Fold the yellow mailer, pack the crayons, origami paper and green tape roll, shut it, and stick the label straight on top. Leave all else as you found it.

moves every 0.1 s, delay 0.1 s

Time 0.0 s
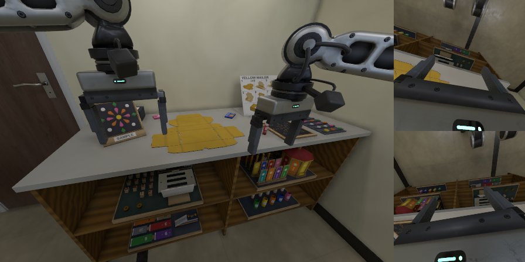C528 R548551320500600500405500468110e610511285 L468538313500600500405500468110e415496265

hold
R500498500 L500498500
R500493500e500493500 L500493500e500493500
R500486500e500486500 L500486500e500485500
R500480500e500480500 L500480500e500480500
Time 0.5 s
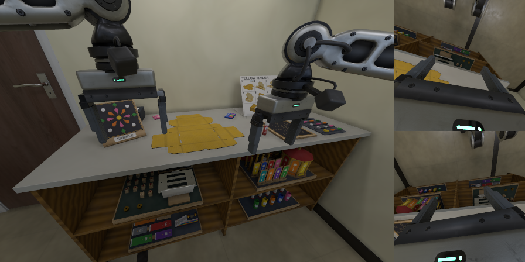C528 R548551320500600500405500468110e610511285 L468538313500600500405500468110e415496265

R500476500e499478500 L500476500e501478500
R500474500e499477500 L500474500e501478500
R500476500e500478500 L500476500e500478500
R500478500e500478500 L500478500e500478500
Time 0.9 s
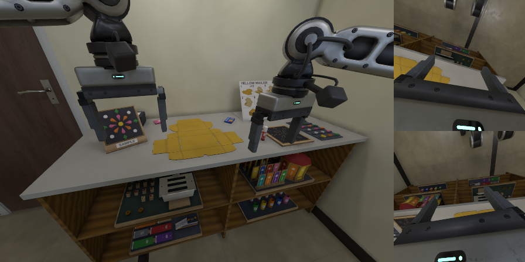C528 R548549320500600500405500468110e610510285 L468536313500600500405500468110e416496265

R500479500e500478500 L500479500e500478500
R500479500e500478500 L500479500e500479500
R500480500e500479500 L500480500e500479500
R500479500e500479500 L500479500e500479500
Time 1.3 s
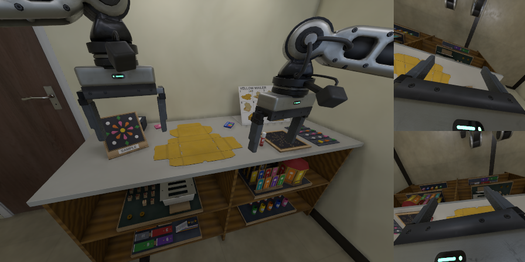C528 R548549320500600500405500468110e610510285 L468536313500600500405500468110e416496265

R500479500e500479500 L500479500e500479500
R500480500e500480500 L500480500e500479500
R500481500e500480500 L500481500e500480500
R500482500e500481500 L500482500e499481500
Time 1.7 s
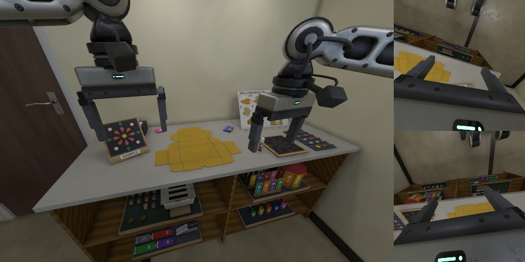C528 R548549320500600500405500468110e610510285 L468536313500600500405500468110e416496265

R500485500e501482500 L500486500e498482501
R500492500e501489500 L500492500e498488501
hold
hold
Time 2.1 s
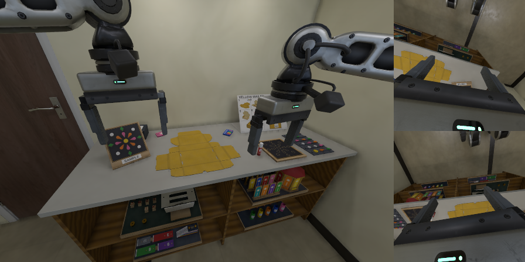C528 R548551320500600500405500468110e610511285 L468538313500600500405500468110e415496265

hold
hold
hold
B499500496
B498500486
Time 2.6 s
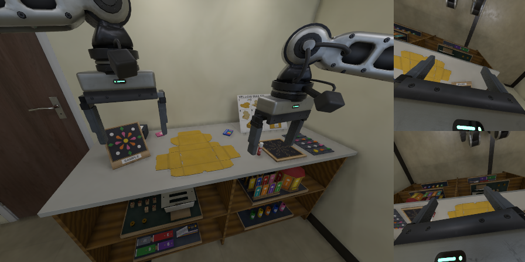C528 R548551320500600500405500468110e610511285 L468538313500600500405500468110e415496265

B496500473
R501500499 B494500459
L502500500 B492500448
B491501438
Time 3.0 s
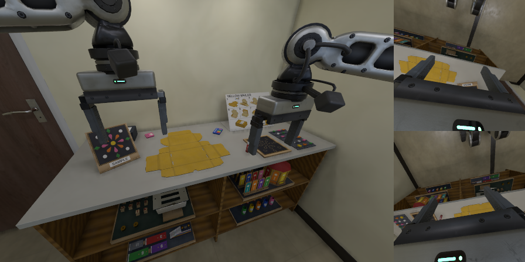C528 R549551320500600500405500468110e610511285 L468538313500600500405500468110e415496265

R501500500 B490501431
B489501426
B488501424
B489501425
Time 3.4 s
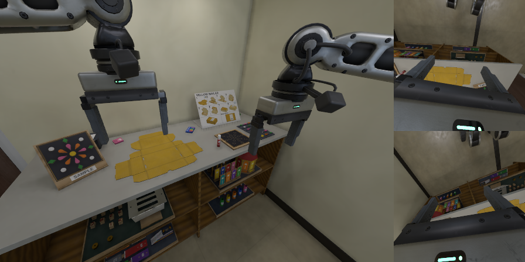C528 R549551320500600500405500468110e610511285 L468538313500600500405500468110e415496265

R500499499 B490500429
B490500435
B491500443
B493501454
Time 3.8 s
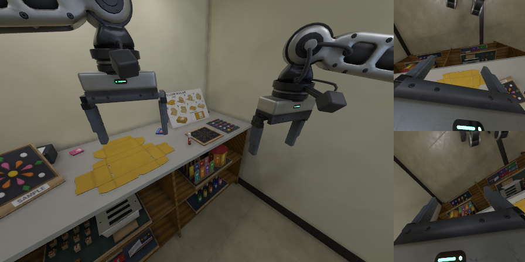C528 R549551320500600500405500468110e610511285 L468538313500600500405500468110e415496265

R499500501 B495501467
B497500480
R499500501 L499500500 B500500492
R499500500 L499500500 B507500498
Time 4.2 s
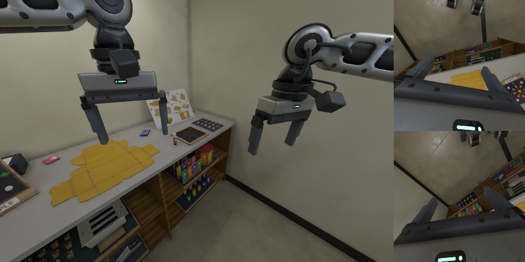C528 R549551320500600500405500468110e610511285 L468538313500600500405500468110e415496265

B518500499
B530500496
B540500494
B548499493
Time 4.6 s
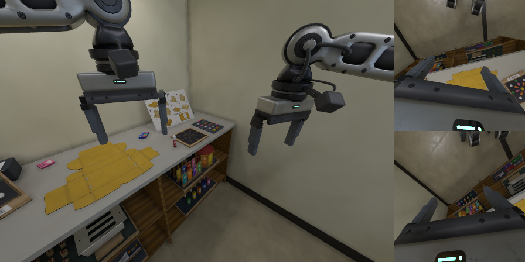C528 R548551320500600500405500468110e610511286 L468538313500600500405500468110e415496265

B555499492
B561499491
B566500490
B568500490
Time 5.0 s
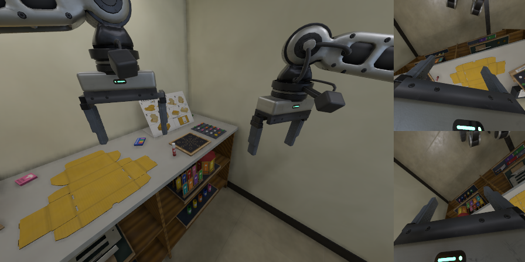C528 R548551320500600500405500468110e610511285 L468538313500600500405500468110e415496265

B568500490
B566499491
B562499491
B557499492
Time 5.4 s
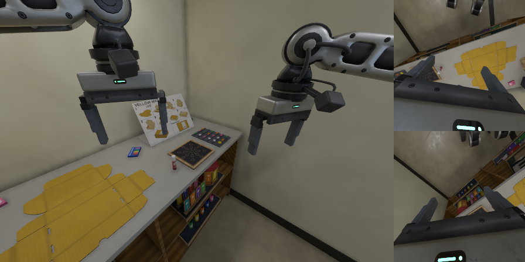C528 R548551320500600500405500468110e610511285 L468538313500600500405500468110e415496265

B550500493
B542500494
B532500495
B521500497
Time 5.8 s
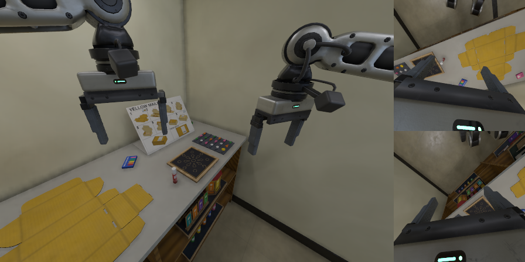C528 R548551320500600500405500468110e610511285 L468538313500600500405500468110e415496265

B510500498
R500499499 B503500504
B500500515
B499500529
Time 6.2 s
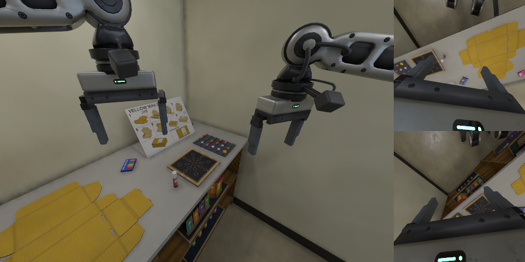C528 R548551320500600500405500468110e610511286 L468538313500600500405500468110e415496265

L498500500 B500500542
R499500500 B500500554
B501500563
R499500500 B500500570
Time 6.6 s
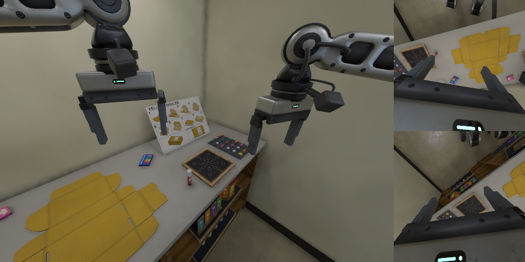C528 R548551320500600500405500468110e610511286 L467538313500600500405500468110e415496265

R499500500 B500500574
B500500576
B500500574
L499500500 B500500570
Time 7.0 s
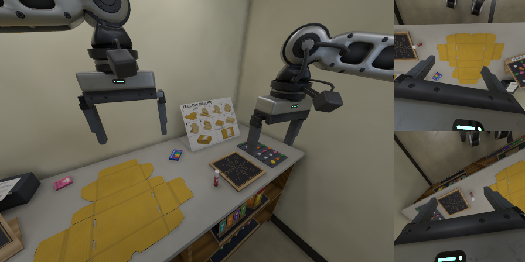C528 R548551320500600500405500468110e610511286 L467538313500600500405500468110e415496265

B500500564
B500500555
L501500500 B500500544
R501500500 B500500531
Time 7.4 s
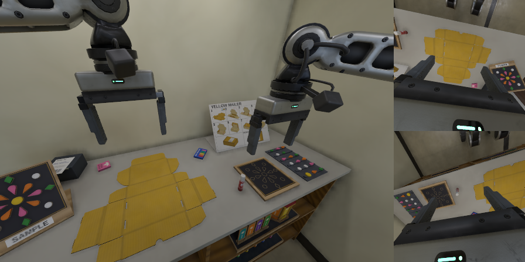C528 R548551320500600500405500468110e610511286 L467538313500600500405500468110e415496265

L502500500 B500500518
R501500500
hold
R501500500
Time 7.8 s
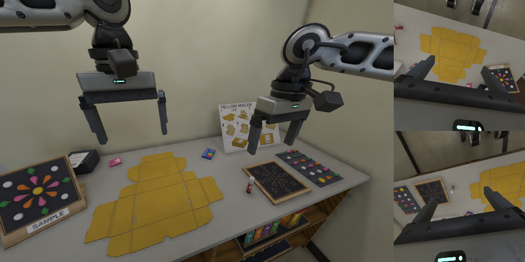C528 R548551320500600500405500468110e610511286 L468538313500600500405500468110e415496265

hold
hold
hold
R499500502
R498501506
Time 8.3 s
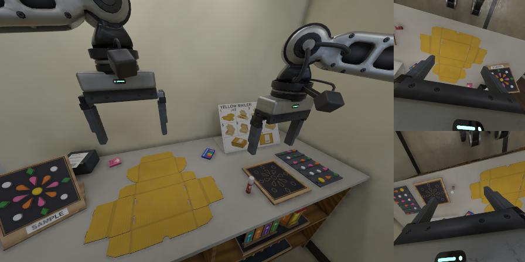C528 R548551320500600500405500468110e610511286 L468538313500600500405500468110e415496265

R495502512500501499500
R492504518501502499500
R488506525501502499500e485495516
R485509530501502499500e481497521
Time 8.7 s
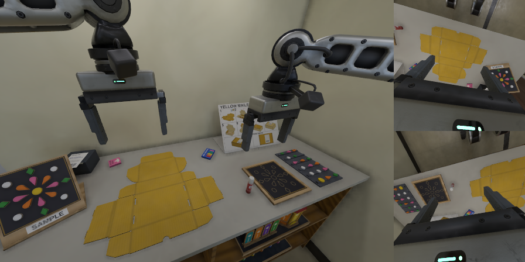C528 R545553328501600501405501470110e605508290 L468538313500600500405500468110e415496265

R481514535501502499500e476498525
R477518538e472500527
R473523539502501499500e469504529
R470529538502500499500e466510530
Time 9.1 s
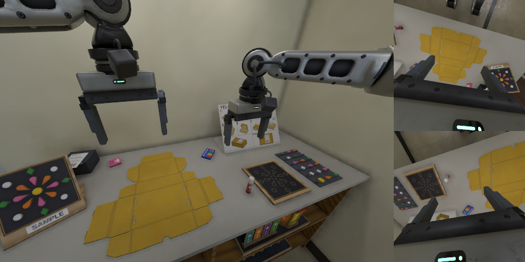C528 R536560343503600502404503472110e593509302 L468538313500600500405500468110e415496265

R467535536e465515529
R465539532501499501500e464520528
R465542527500498501500e465524525
R466544522500498501500e467526521
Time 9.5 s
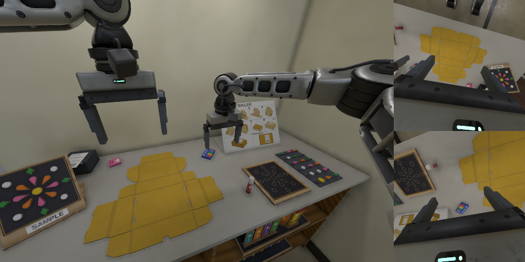C528 R521576357503600502404503471110e578516314 L468538313500600500405500468110e415496265

R469544517500499502500e470526517
R472540511500499502500e474526513
R476535507499499502500e479524509
R481528504e484520506
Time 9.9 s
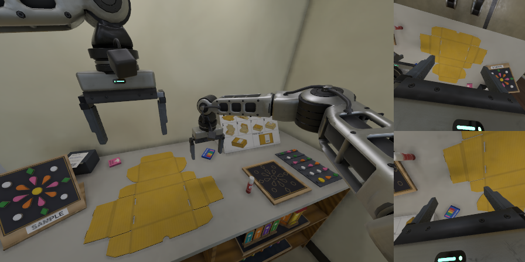C528 R509593362501600500405501469110e566527320 L468538313500600500405500468110e415496265

R488520502
R493511501
R497504500500499501500
hold
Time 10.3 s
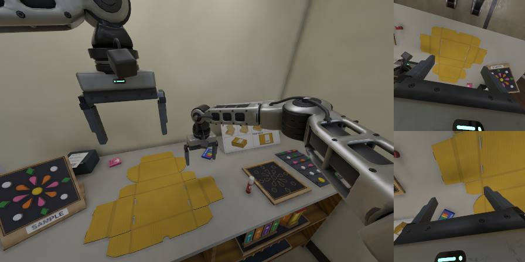C528 R505599363500600500405500469110e563531321 L468538313500600500405500468110e415496265

R501500500500500500500
hold
R500504502500500500460 L497505502500500500460
R497520509500500500460 L484524509500500500460
R495537516500500500460 L471544516500500500460
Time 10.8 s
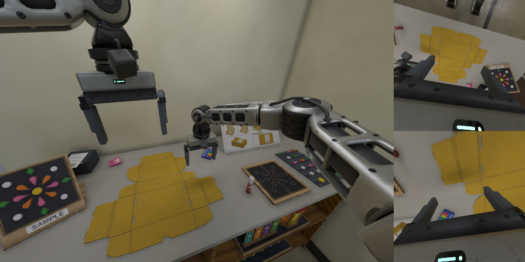C528 R505601364500600500405500469093e561533322 L467540313500600500405500468096e413499265

R494546519500500499460 L464555520500500500460
R495542518500501500460 L464555520500500500460e480527502
R497524510501501500460 L465553519500500500460e483526502
R499507504501500500500 L465553519500500500470e485527502
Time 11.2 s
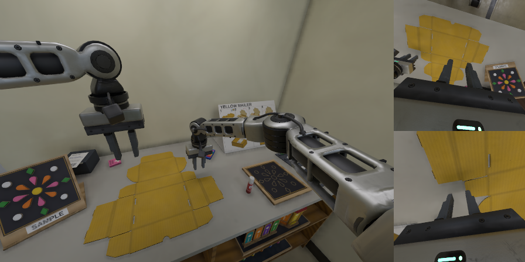C528 R503618371500600499405500470014e552543322 L452562321500600500405500468016e404510267

L465553519e488528503
R500500500 L465554519e491529504
L465553520e494529505
L464553520e497531506
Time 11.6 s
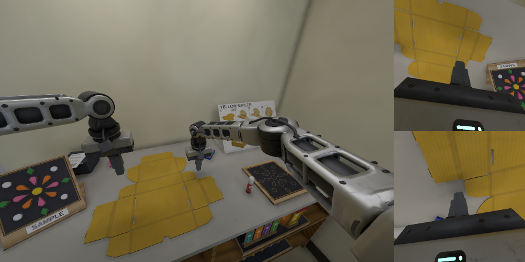C528 R503619371500600500405500469000e552543322 L437586330500600499405500468000e400523269

L464553520e501530507
L465554520501501500500
L466553520
L469548518
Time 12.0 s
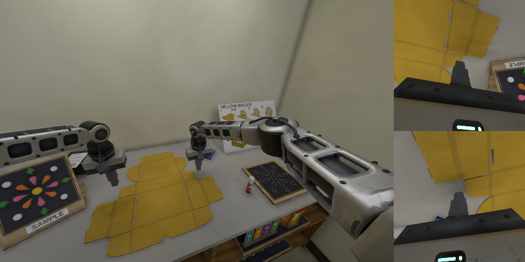C528 R503618371500600500405500469000e552543322 L421609338500600500405500469000e402537272

L481529511
hold
hold
hold
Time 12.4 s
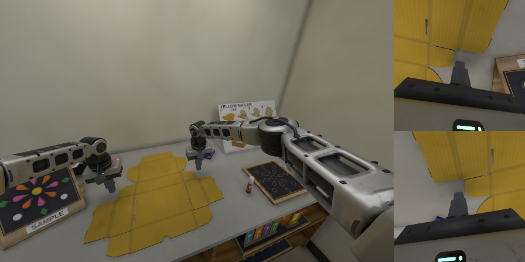C528 R503618371500600500405500469000e552543322 L415619342500600500405500469000e404543274

hold
hold
L501499501
hold
hold
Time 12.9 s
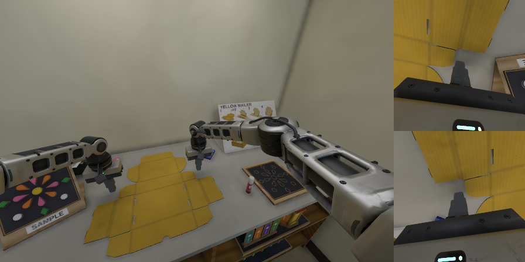C528 R503618371500600500405500469000e552543322 L415619342500600500405500469000e405543274

hold
R499513499500500499500 L500513499499500501500
R498525498 L501525499499500502500
R498524498500500499500 L502523500
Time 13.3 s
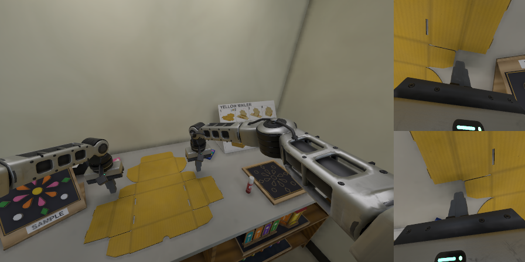C528 R503624371501600500405501469000e550546322 L415624342499600499405499469000e406546275

R498512499 L503512501
R494504498 L505505501
R491501497 L508502502
R493499498501500499500 L508499502500500500500
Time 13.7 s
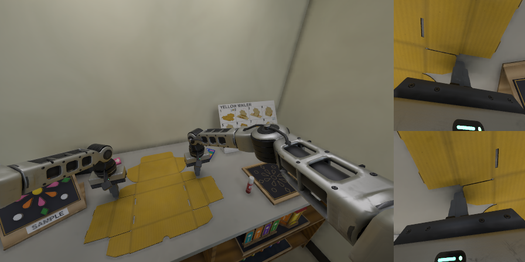C528 R501627370502600501405502469000e548548322 L416627343498600499405497468000e408548276

R496495499501500498500 L508496502499500501500
R494488498 L508489503499501501500e505490503
R492483497500499499500 L509483503500501501500
R489482496500499499500 L512481503500501501500
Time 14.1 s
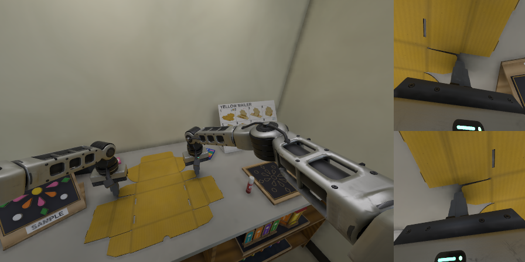C528 R501623370506600502405507470000e547546322 L417623343494600498405494469000e409545277

R489484496 L512485503
R496494498499500503500 L504494501501500496500
R505506501498500506500 L496506498502500493500
R507519502498500507500 L493519497502500493500
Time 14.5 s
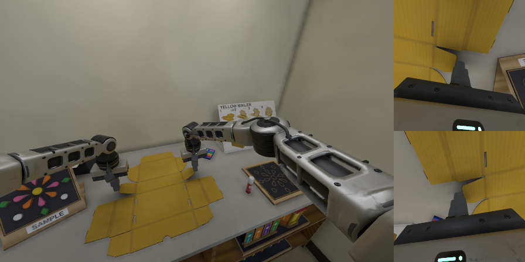C528 R500620370504600501405504469000e548544322 L417620343497600499405497469000e407543276

R505525502498500506500 L496525498502500495500
R500518500498500505500 L501518500502500495500
R496506499498500505500 L504506502502500494500
R494499498497500510500 L506497502503500490500
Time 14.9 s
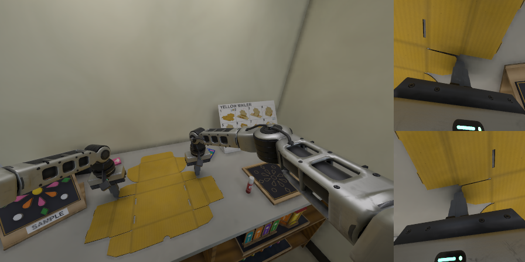C528 R501626371496600499405496469000e550549322 L416627343505600502405505469000e406548274

R494495497495500516500 L507494503505500484500
R495491498493500520500 L507490502507500480500
R493488498493500520500 L507488502507500480500e485505488
R490486497495500516500 L509486504505500485500
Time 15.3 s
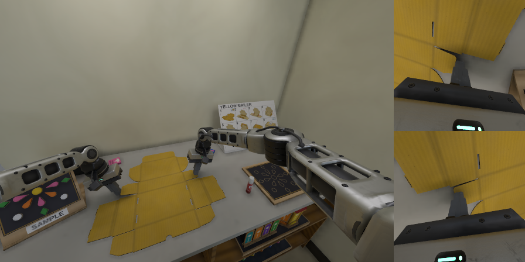C528 R498623369470595490410469471000e559552321 L420623343530595510410532470000e399551269

R487483496497500510500 L512483505503500490500
R484482494 L517481505
R479482493 L520482507
R474487492 L526487509500500501500
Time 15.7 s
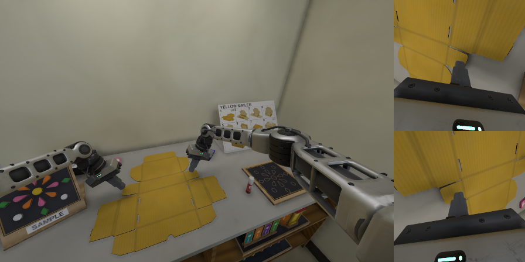C528 R491616367462592488413460472000e559550321 L426616346539591512413541471000e399549269

R471494491501500498500 L529495510500500502500
R471506490501500496500 L529506510499500504500
R474515491502500494500 L526515508498500506500
R481520494503500493500 L519520506497500508500
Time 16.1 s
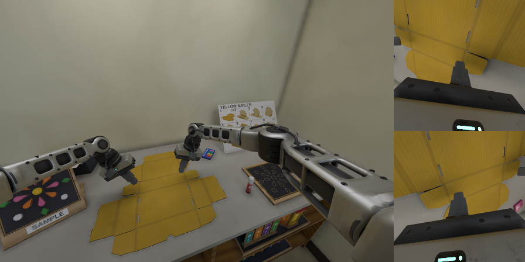C528 R479617363467594489411465471000e549550321 L438617350534594511411535471000e407549275

R488520496503500492500 L512520504497500508500e523503513
R494517498502500493500 L507516502498500507500e517501509
R498509499502500495500 L502508501499500505500
R506488502501500497500e502486502 L493488498
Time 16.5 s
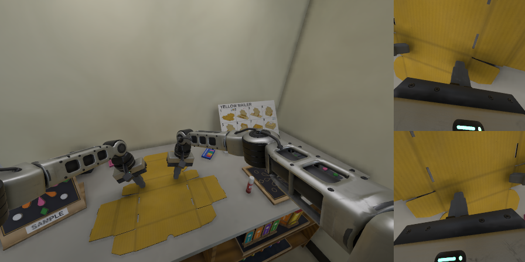C528 R476624362476597492408475470000e542551320 L442624351524597508408525470000e415550279

R513468505501500498500e513478505 L486469496499500502500
R522458508502500494500e516471504 L478459493498500506500
R527461505503500490500 L476461488497500510500
R532474491503500491500 L479474474497500509500
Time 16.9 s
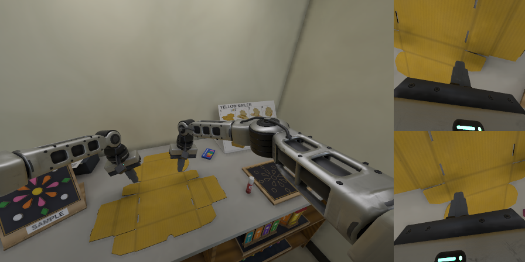C528 R484609364485599495406484470000e547540322 L434609348516599506406517469000e408540276

R535491475502500494500 L486491458497500506500
R537501467501500496500 L491501451498500504500
R535504464500500497500 L493504451499500503500e469489471
R533508463500500497500 L495508450498500503500e474490472
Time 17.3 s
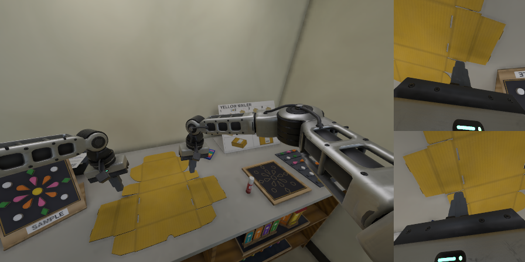C528 R499607352492600498405491469000e566535321 L429607329508600503405509469000e394533265

R531511462501500496500 L498511450498500503500e478494474
R529514462501500496500 L500514452498500503500e482497477
R527517462501500496500 L501517453498500503500
R525520462500500496500 L503520454498500503500
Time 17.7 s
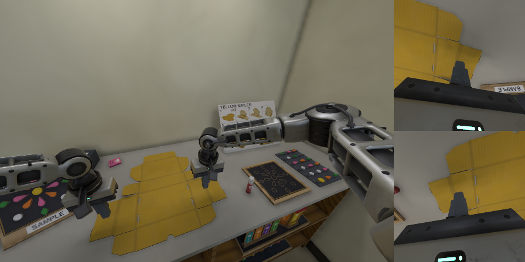C528 R512613336497600500405497469000e579534317 L428613308503600501405503469000e386532254

R522521464500500497500 L505521458499500503500
R513514477500500498500 L504514474499500502500
hold
hold
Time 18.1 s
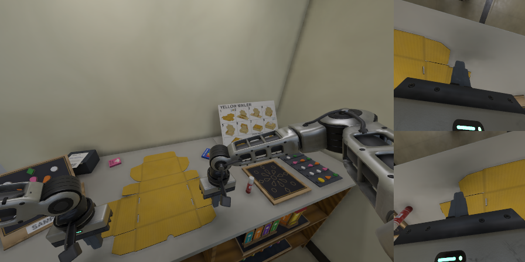C528 R518619326500600500405500469000e583536315 L430619297500600500405500468000e383533251

R500500500
R501502500 L501502500
R506513502500500499500 L506513503500501501500
R511523504501500498500 L511524505499501502500e512508520
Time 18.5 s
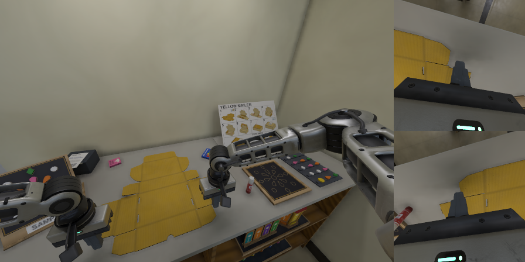C528 R519621326501600500405501469000e584537315 L431621297500600500405500469000e384535252

R508522503 L510522504
R501514500 L505513502
R494506498 L506506502
R491502498 L509502503
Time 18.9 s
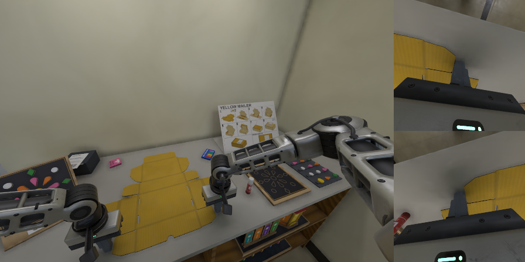C528 R520628327502600501405503469000e582540316 L433628299498600499405498469000e387538258

R492499498500500500500 L510500503500500500500
R493495498500500499500 L506496502500500501500
R492488498500500499500 L506489502500501501500
R491482497500500500500 L508482503500501501500
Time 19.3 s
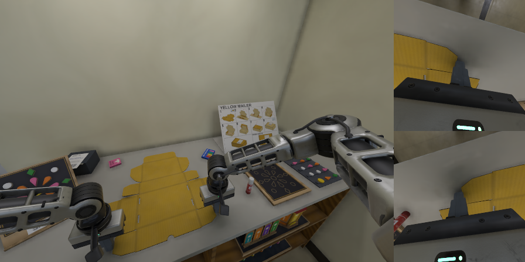C528 R519626326506600502405506470000e580539317 L434626299494600498405494469000e389537259

R489481496500500500500 L512480504500501500500
R489484497 L511483503
R496493499499500504500 L504493501501500496500
R505504502498500507500 L495505498502500494500
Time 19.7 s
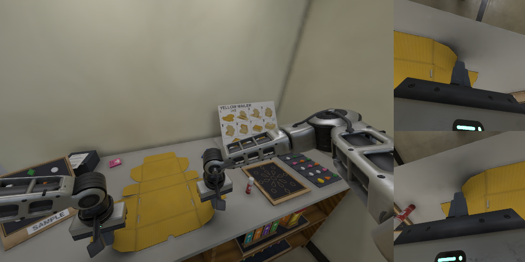C528 R518620326506600502405507470000e580537317 L436620299494600498405493469000e389534260

R510513503498500506500 L491514497502500494500
R509516503499500504500 L491517497502500496500
R505512501 L495512498501500498500
R502505500 L498504499
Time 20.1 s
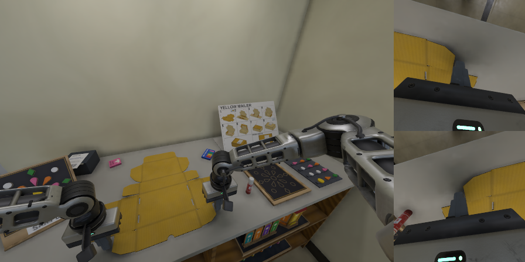C528 R521626327500600500405500470000e585540315 L433626298500600500405500469000e386538255

hold
hold
R498504500 L503505501500500499500
R496508500499499502500 L506509502501500498500
R494507499499499503500 L506506503501500497500
